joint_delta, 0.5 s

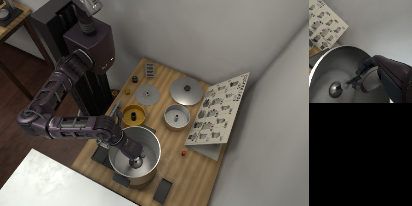R joints 135 70 -119 101 92 -65 25, 507 -323 315, 1 2 -100, 100 10 1, 21, tips 13 20 105, 20 52 105, 5 57 105, -8 34 50, -18 34 45. Torso joints 607. Base. Camera 653 -500 1152, -20 42 -88, 85 52 5

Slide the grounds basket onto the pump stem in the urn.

R523475532459535449478504t499500500i500507500m500501500r500500505l501499503 B500500500
